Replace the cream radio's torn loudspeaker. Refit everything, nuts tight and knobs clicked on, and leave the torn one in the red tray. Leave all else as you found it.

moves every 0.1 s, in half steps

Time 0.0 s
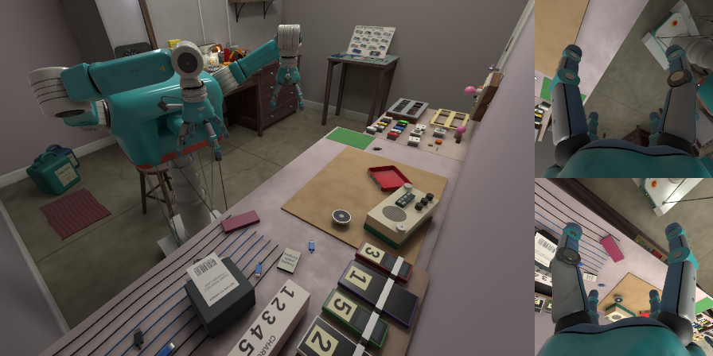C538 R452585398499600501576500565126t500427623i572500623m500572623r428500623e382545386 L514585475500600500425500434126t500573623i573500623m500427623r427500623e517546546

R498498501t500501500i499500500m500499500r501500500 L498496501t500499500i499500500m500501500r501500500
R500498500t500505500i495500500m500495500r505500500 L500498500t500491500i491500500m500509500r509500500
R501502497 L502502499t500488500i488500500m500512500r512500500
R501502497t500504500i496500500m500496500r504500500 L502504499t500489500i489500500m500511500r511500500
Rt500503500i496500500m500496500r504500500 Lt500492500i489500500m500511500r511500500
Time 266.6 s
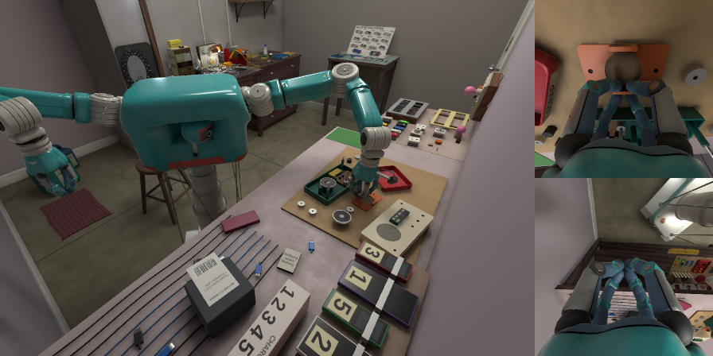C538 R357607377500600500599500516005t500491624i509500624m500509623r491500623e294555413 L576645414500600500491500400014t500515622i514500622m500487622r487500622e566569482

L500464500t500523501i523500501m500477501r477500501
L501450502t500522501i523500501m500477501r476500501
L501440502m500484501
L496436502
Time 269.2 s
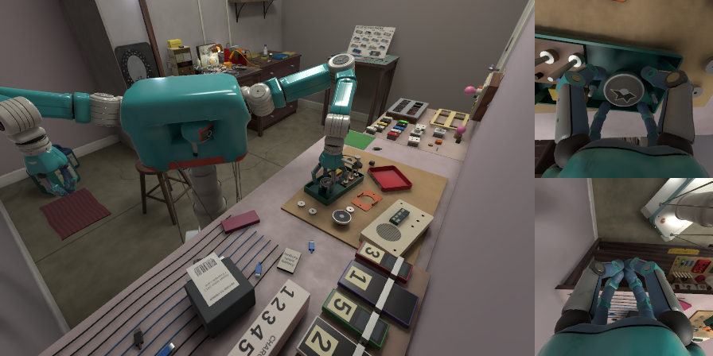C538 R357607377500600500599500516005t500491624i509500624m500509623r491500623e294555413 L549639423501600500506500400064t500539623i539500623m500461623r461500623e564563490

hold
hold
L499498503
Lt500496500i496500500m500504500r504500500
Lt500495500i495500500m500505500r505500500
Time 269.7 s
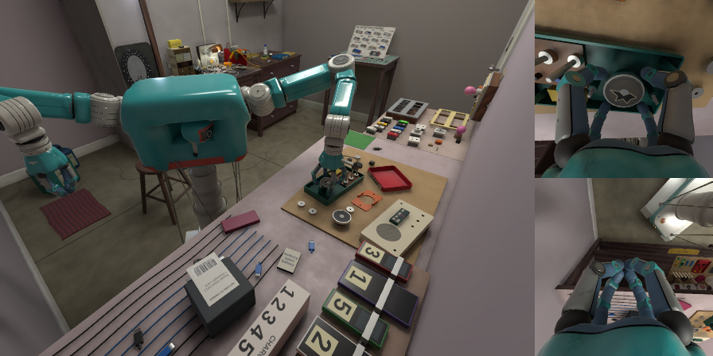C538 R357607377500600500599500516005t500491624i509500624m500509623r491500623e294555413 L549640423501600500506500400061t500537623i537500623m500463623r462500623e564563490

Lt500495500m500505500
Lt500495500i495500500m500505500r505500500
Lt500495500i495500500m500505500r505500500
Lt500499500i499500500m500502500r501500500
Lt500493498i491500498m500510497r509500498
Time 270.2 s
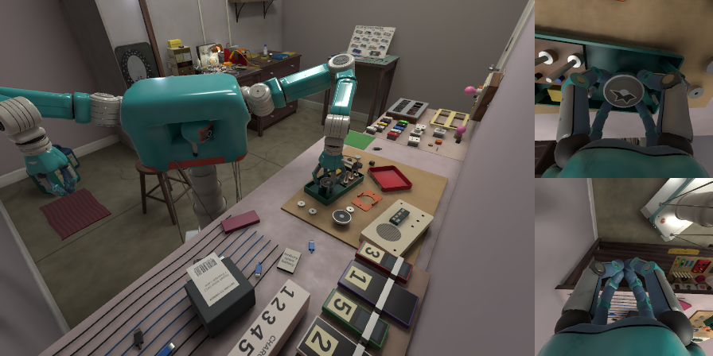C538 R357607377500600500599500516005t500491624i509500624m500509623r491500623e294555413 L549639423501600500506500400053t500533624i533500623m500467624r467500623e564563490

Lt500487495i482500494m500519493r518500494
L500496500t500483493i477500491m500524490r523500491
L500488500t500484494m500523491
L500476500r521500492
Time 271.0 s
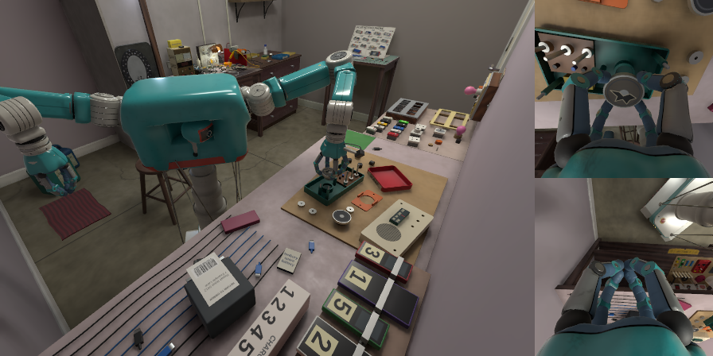C538 R357607377500600500599500516005t500491624i509500624m500509623r491500623e294555413 L549629423500600500506500400049t500531623i531500622m500468623r468500622e563561493

L525448505500508500500
L548462511500516500500
L573478518500524500500
L593490523500530500500
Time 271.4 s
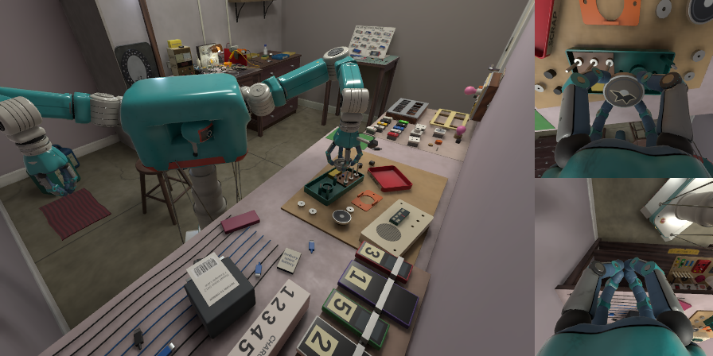C538 R357607377500600500599500516005t500491624i509500624m500509623r491500623e294555413 L562620426500600500492500400049t500531623i531500622m500468623r468500622e561558497

L603496525500534500500
L605498524499536498500
L605498524499536498500
L605498524499536498500
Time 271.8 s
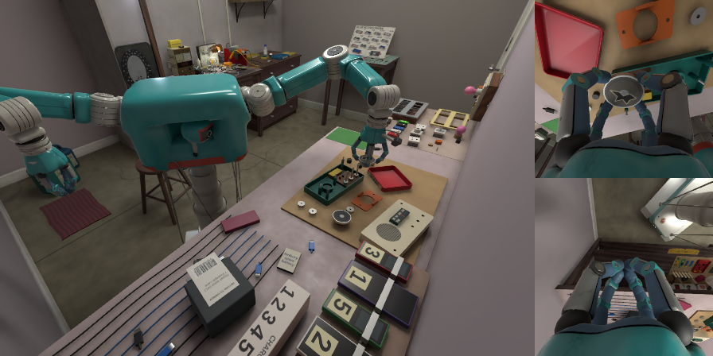C538 R357607377500600500599500516005t500491624i509500624m500509623r491500623e294555413 L584620431500600499467499406049t500531623i531500622m500468623r468500622e560558499

L602510523502534499500
L595522523502532499500
L583536520499530498500
L570544518499524498500
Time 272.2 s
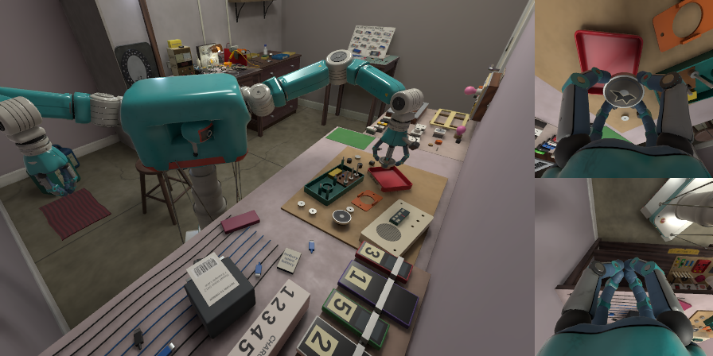C538 R357607377500600500599500516005t500491624i509500624m500509623r491500623e294555413 L604627436500600500446500416049t500531623i531500622m500468623r468500622e562561495

L548538514501516497500
L526524507500510500500
L511508503
hold
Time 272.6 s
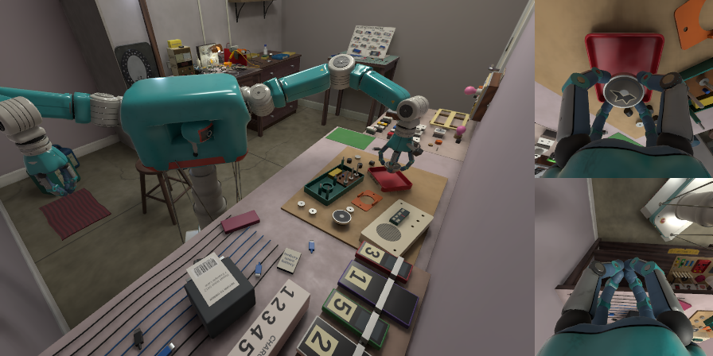C538 R357607377500600500599500516005t500491624i509500624m500509623r491500623e294555413 L609632437499600500441500419049t500531623i531500622m500468623r468500622e564564491

hold
L498496501
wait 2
L498508501
L497520499
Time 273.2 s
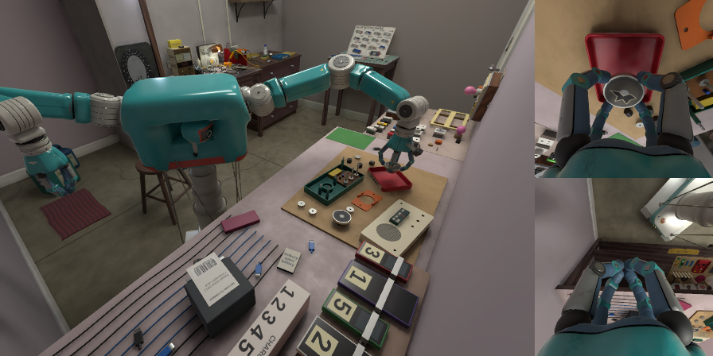C538 R357607377500600500599500516005t500491624i509500624m500509623r491500623e294555413 L609632437500600500441500419049t500531623i531500622m500468623r468500622e564564491

L495532498
L497538499499500498500
L498532501
L498522501
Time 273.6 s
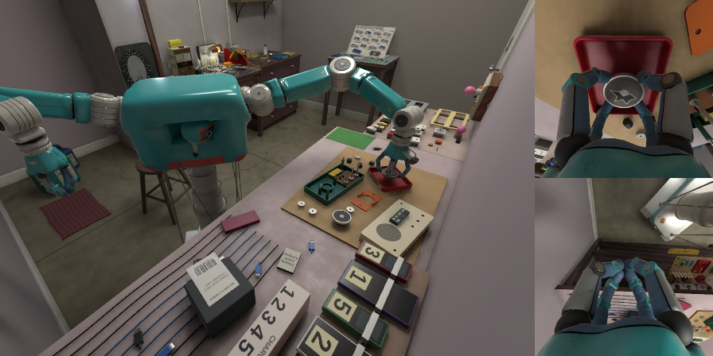C538 R357607377500600500599500516005t500491624i509500624m500509623r491500623e294555413 L609640436501600500441500419049t500531623i531500622m500468623r468500622e564566490

L498514501
L500508500
hold
hold
Lt500488496i483500494m500517494r516500495
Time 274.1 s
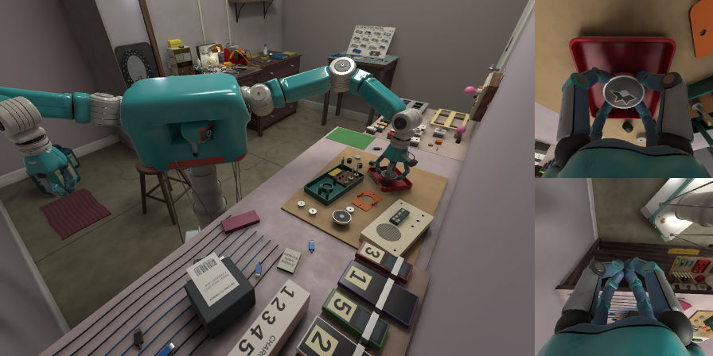C538 R357607377500600500599500516005t500491624i509500624m500509623r491500623e294555413 L608642436501600500441500419050t500532623i532500622m500468623r468500622e565567490

L499502503t500496499i494500499m500506499r506500499
L499500503t500501500i501500500m500499500r499500500
L501496502t500502500i502500500m500498500r498500500
L500490500t500503500i503500500m500497500r497500500
L496482497t500504500i503500500m500496500r496500500
L485472488500494500500t500505500i504500500m500496500r495500500
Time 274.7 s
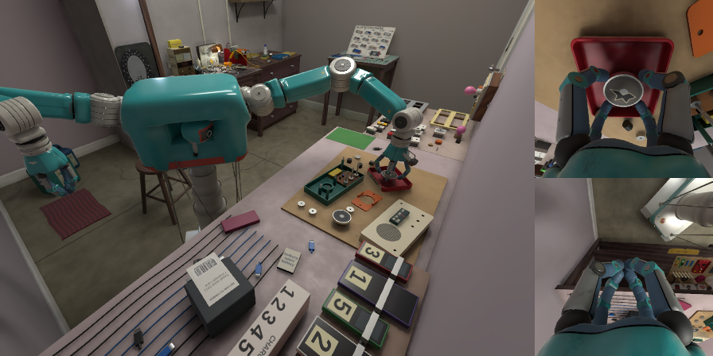C538 R357607377500600500599500516005t500491624i509500624m500509623r491500623e294555413 L608640436501600500441500419057t500535623i535500623m500465623r465500622e564566490

L470468473500488500500i504500500m500496500
L449474454500482500500
L432482439500478500500
L423490430500474500500
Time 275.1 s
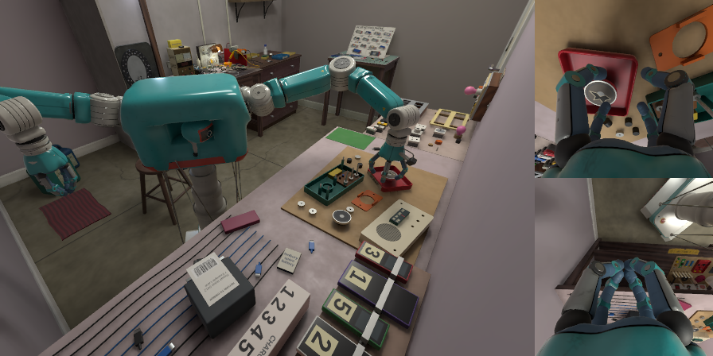C538 R357607377500600500599500516005t500491624i509500624m500509623r491500623e294555413 L598635427501600500452500412064t500539623i538500623m500461623r461500622e564566489

L422492428500472500500r499500501
L419494427499472503500
L419494427499472503500
L419494427500470500500
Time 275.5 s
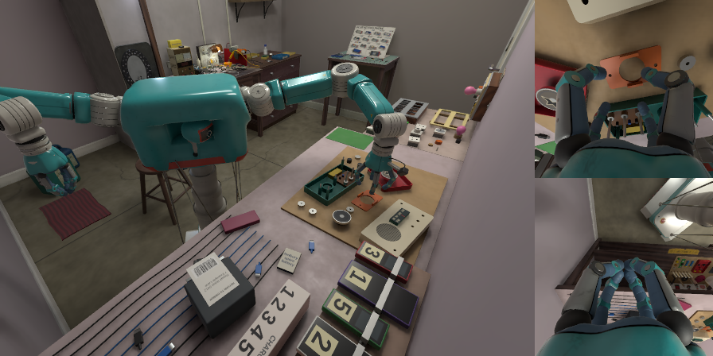C538 R357607377500600500599500516005t500491624i509500624m500509623r491500623e294555413 L581634411500600500471500404064t500539623i539500623m500461623r460500623e566569480

L421494426500470500500
L422494428500472500500e494514433
L422494428498472501500
L425494433498472501500
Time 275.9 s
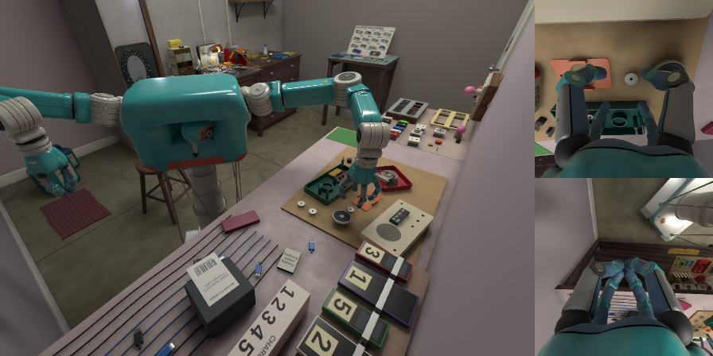C538 R357607377500600500599500516005t500491624i509500624m500509623r491500623e294555413 L564633394501600500492500400064t500539623i539500623m500461623r460500623e565573467

L434496442500476500500
L453496457500482500500
L471496475500490500500
L488498490
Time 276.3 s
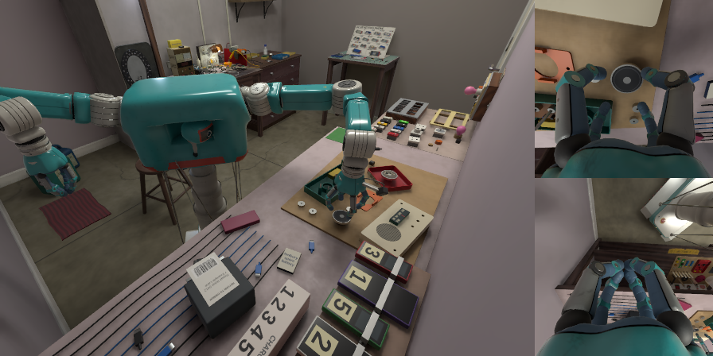C538 R357607377500600500599500516005t500491624i509500624m500509623r491500623e294555413 L553633384501600500506500400064t500539623i539500623m500461623r460500623e562576456

hold
hold
hold
hold
L499508503
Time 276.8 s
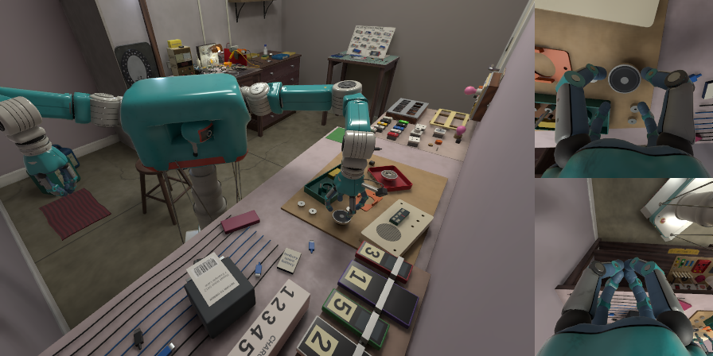C538 R357607377500600500599500516005t500491624i509500624m500509623r491500623e294555413 L553633384501600500506500400064t500539623i539500623m500461623r460500623e562576456

L498518501499498503500
L500530500
L500536500
L498530501
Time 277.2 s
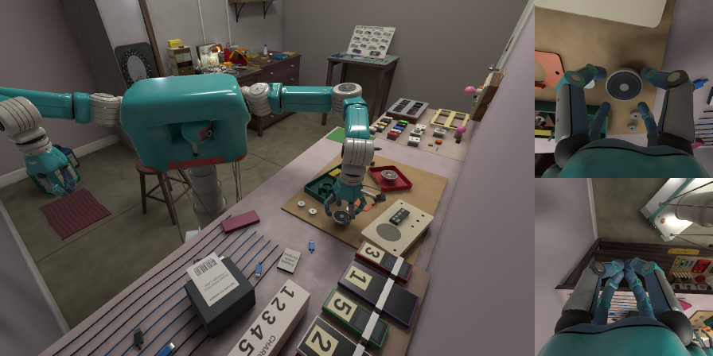C538 R357607377500600500599500516005t500491624i509500624m500509623r491500623e294555413 L553640384499600500507500400064t500539623i539500623m500461623r460500623e562578455

L499516503
hold
L501500502
hold
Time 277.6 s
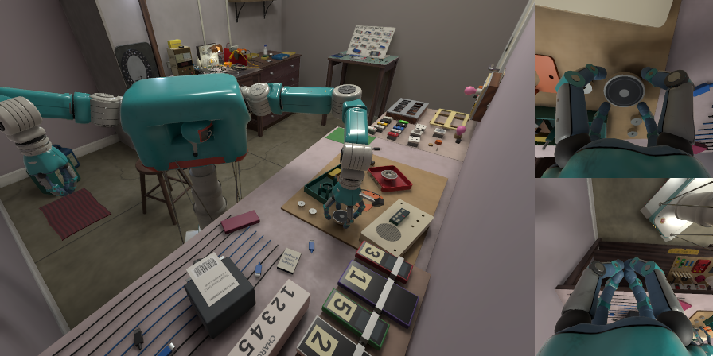C538 R357607377500600500599500516005t500491624i509500624m500509623r491500623e294555413 L553642384500600500507500400064t500539623i539500623m500461623r460500623e562579455

hold
Lt500496501i496500501m500504501r504500500
Lr505500500
Lt500495500i495500500m500505500r505500500
Lt500494500i495500500m500505500r505500500
